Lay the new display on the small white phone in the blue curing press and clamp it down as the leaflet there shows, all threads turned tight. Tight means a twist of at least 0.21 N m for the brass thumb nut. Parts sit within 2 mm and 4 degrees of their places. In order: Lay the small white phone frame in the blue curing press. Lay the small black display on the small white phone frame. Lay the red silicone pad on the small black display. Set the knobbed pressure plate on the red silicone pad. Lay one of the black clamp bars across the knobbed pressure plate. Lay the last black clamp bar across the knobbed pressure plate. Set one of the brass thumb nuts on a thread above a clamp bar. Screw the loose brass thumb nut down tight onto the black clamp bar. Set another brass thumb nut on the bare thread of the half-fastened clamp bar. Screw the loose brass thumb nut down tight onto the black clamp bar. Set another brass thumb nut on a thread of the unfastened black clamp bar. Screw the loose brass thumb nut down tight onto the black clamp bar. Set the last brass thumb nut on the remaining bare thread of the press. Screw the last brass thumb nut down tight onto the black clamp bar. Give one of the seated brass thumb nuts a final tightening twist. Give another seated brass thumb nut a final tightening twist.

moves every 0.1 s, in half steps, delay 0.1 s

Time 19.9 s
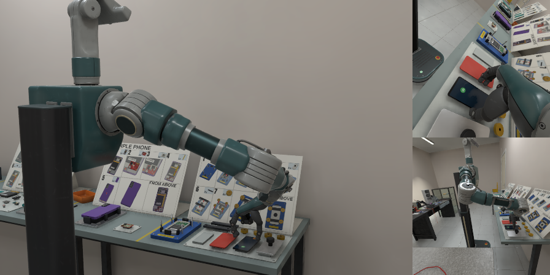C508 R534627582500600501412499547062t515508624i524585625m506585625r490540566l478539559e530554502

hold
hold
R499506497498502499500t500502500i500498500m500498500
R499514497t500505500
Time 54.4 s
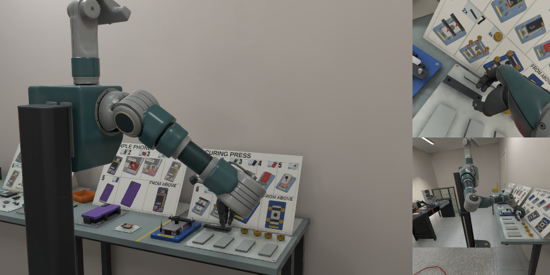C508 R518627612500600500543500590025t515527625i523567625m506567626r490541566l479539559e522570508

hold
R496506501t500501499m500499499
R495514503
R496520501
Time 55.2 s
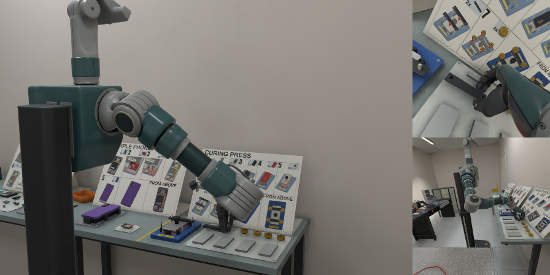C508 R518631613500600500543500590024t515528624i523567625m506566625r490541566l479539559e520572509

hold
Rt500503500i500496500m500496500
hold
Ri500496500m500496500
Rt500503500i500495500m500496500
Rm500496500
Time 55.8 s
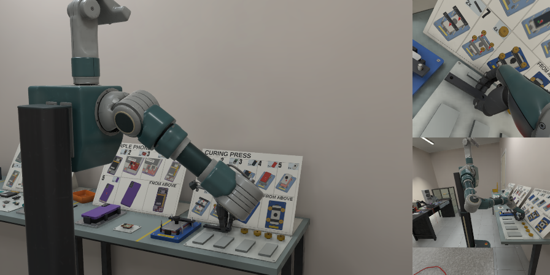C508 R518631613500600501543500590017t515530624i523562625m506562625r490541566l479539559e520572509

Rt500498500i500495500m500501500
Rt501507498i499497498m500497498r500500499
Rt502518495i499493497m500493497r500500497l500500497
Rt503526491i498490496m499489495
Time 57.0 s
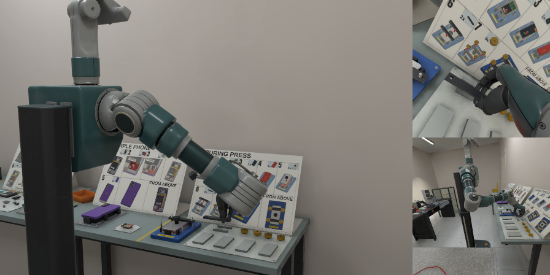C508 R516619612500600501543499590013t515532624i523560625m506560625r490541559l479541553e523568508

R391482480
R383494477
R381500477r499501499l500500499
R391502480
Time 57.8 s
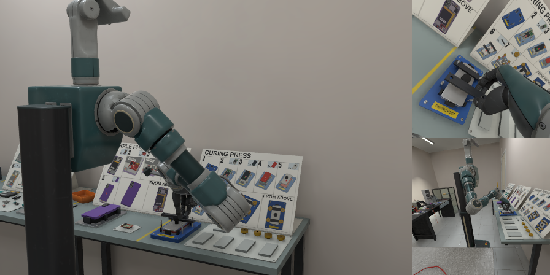C508 R477618605500600501543499590013t515532624i523560625m506560625r490542556l478542551e511583512

hold
R498502499500498500500
Re508492501
hold
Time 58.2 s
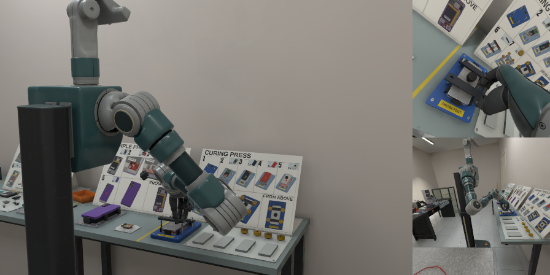C508 R477621604500600500543500590013t515532624i523560625m506560625r490542556l478542551e511583512

hold
R497500501501500503500
R497502501504498506500
R498514499
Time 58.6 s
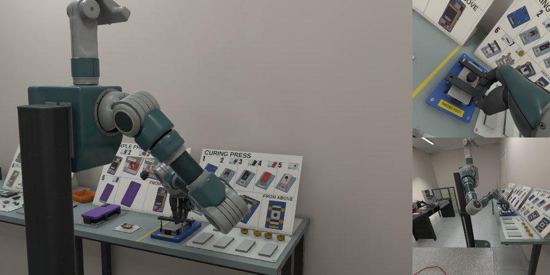C508 R477621605499600501542500591013t515532624i523560625m506560625r490542556l478542551e512582512

R499524497
R498526499
R498518499
R496510499
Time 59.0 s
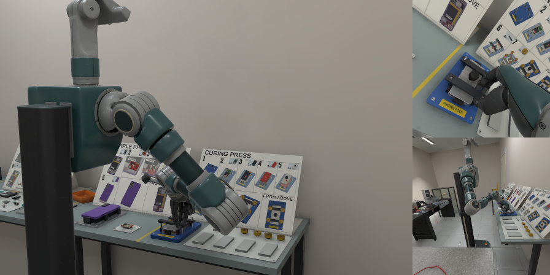C508 R477625605498600502542499591013t515532624i523560625m506560625r490542556l478542551e511583510

hold
R498500499
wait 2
Rt500512496i499494498m500494497
Rt499500500i500499500m500499500
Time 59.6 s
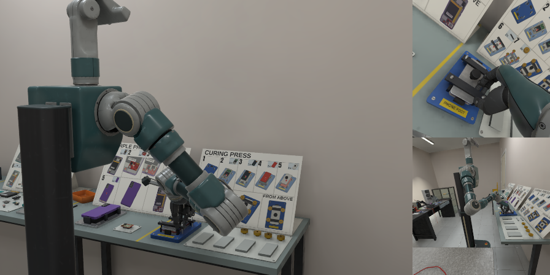C508 R477626605497600502542499591013t515532624i523560625m506560625r490542556l478542551e511583510

Rt500499500i500501500m500501500
Rt500499500i500502500m500502500
Rt500499500i500502500m500502500
Rt500498500i500503500m500503500
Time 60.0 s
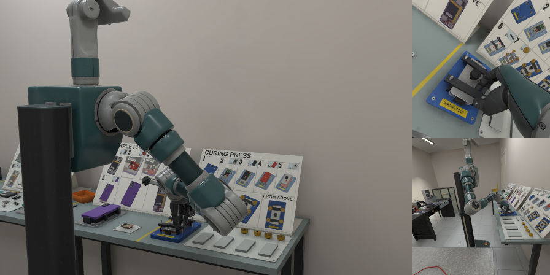C508 R477626605498600502542499591017t515530624i523562625m506562625r490542556l478542551e511583510

Rt500492500i500508500m500508500r500500503l500499503
Rr500499504
Rt500495500r501497505l501498506
Rt500499500m500502500r500499505
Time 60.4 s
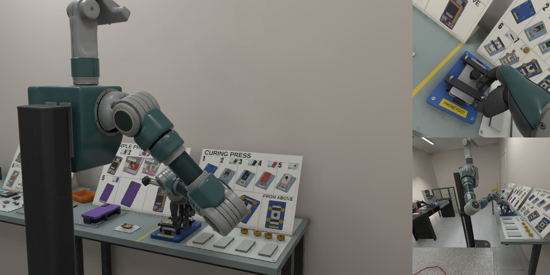C508 R477626605497600502542499591031t515523624i523569625m506569625r490541559l478540554e511583510

R496494499r500500504l500500503
R496484499r500501503l500500502
R504468501501498498500r500500502
R516452501501494498500r500500502
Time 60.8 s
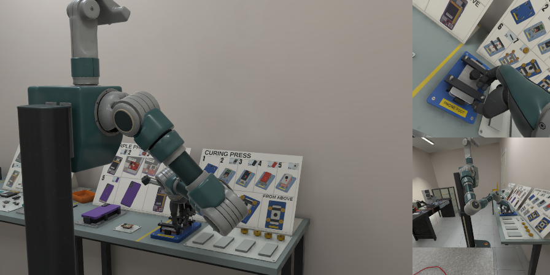C508 R477624605498600502542499591033t515523624i523570625m506570625r490541564l478539558e511582510

R542452501498490499500l501500501
R573470502498484499500
R599490505498478499500
R609498506501478498500e553418465
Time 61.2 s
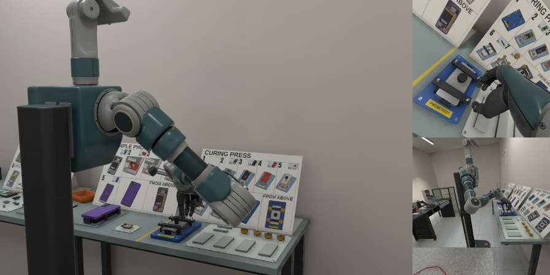C508 R488616605498600501534500594033t515523624i523570625m506570625r490540566l479539559e520572507

R609498506501478498500e545424470
R608500505501478498500i501501500
R608500505500478500500
R610498504501478498500
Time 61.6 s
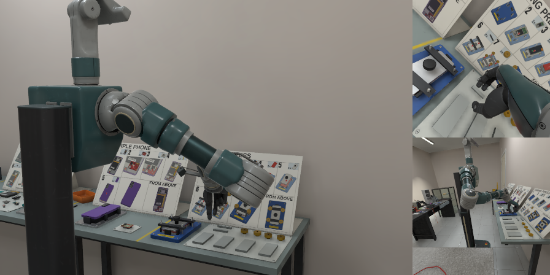C508 R511616607499600501518500598033t515523624i524571625m506570625r490540566l479539559e528558502

R604502504499478497500
R596512503499480497500
R570528504501484498500
R542546501
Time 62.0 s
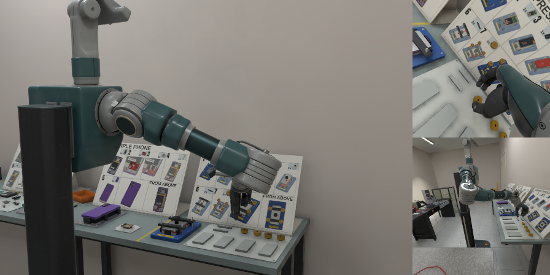C508 R532618608500600500504500600033t515523624i524571625m506570625r490540566l479539559e531553503

R513552498
R501542498
R498522499
R496508499
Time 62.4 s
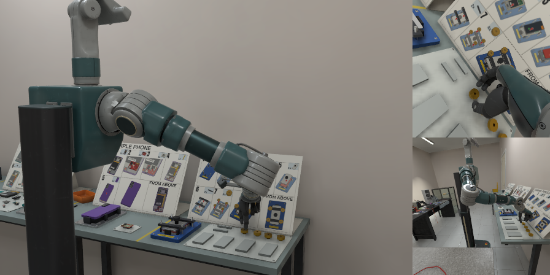C508 R536627608500600500501500600033t515523624i524571625m506570625r490540566l479539559e529557505

hold
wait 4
R496498501
hold
hold
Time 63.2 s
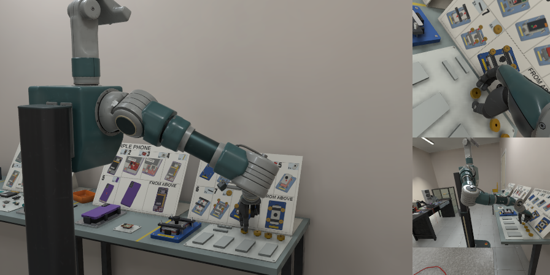C508 R535627608500600500502500600033t515523624i524571625m506570625r490540566l479539559e529557505

hold
R498506506t500499500i500501500m500501500
R498512512497500501500
R497520510m500501500
R497520503
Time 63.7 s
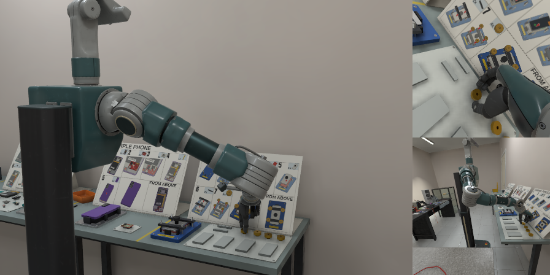C508 R535630610499600499501501600035t515522624i524572625m506571625r490540566l479539559e529559507

hold
hold
hold
hold
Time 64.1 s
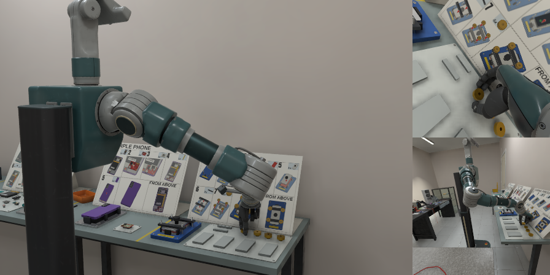C508 R535632609499600499502501600035t515522624i524572625m506572625r490540566l479539559e529559508

R497500501t500503500i500497500m500498500
Rt500505500i500495500m500495500
Ri500495500
Rt500504500i500495500m500495500
Rt500504500i500495500m500495500
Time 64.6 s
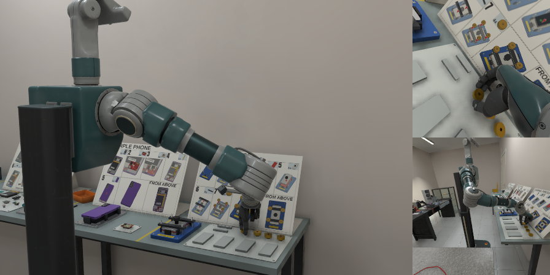C508 R535632610499600499502501600025t515527624i524566625m506566625r490540566l479539559e528560508

Ri500495500m500495500
R496498499t500499500i499500500m500498500
Rt501507498i499497499m500498499
Rt502515496i499494498m500495498r500500497l500500497
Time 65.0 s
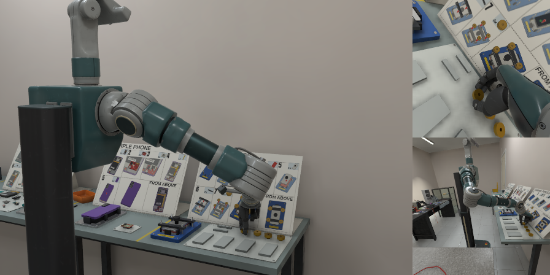C508 R535632610499600499502501600023t515527624i524565626m506564625r490540566l479539559e528559508

Rt502520494i499490497m500493496
R498496499t502518495m500492497r500500497
R498488499i498489497m499491497r500500497l501501498
R498474499l501501498
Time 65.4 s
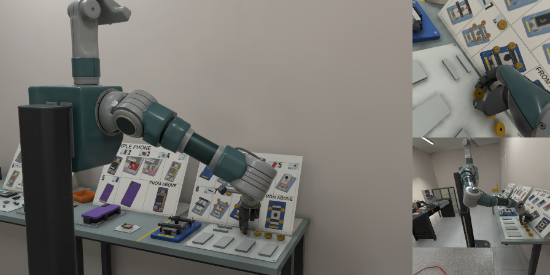C508 R535631610499600499502501600019t515529624i525564625m506563625r490540562l479540556e529559508

R498452499i498490497r500500497l501501498
R494434500r500500497l500500498
R473428506
R448436511500498500500t501518495m500493497r500501497l500500498
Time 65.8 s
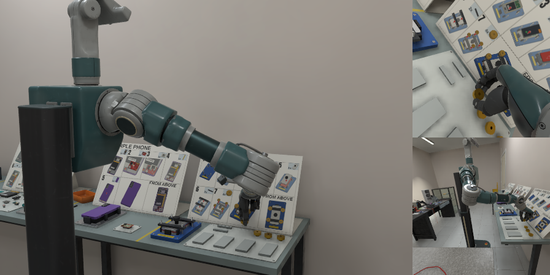C508 R534620610500600499502501600019t515529624i524564625m505563625r490540559l479540553e530555506

R419460518
R398484522500496500500
R385498524r499501499l500501499
R385498524
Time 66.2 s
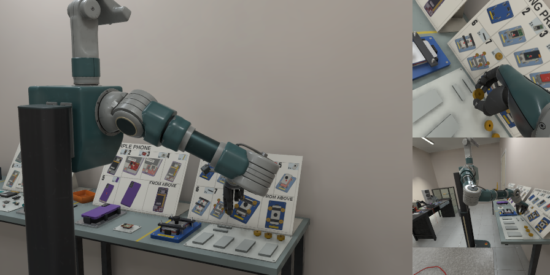C508 R516615614500600500500500600019t514529624i524564625m505563625r490541557l479541552e529558509

R386498522500498500500e483536539
R388500521500496500500r500501499
R401504521
R419512516500498500500
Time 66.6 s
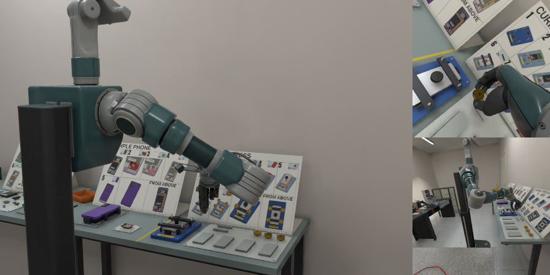C508 R494615618500600499498501600019t514529624i524564625m505563625r490542556l478541551e525567517

R451518509
R476520503
R492514499
hold
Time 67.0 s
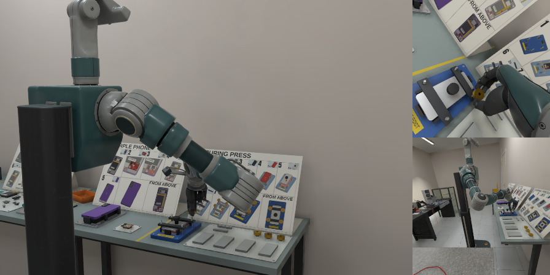C508 R488619620500600499498501600019t514529624i524564625m505563625r490542556l478541551e522571520

hold
hold
R497504503
R497510503503500499500
R497514503
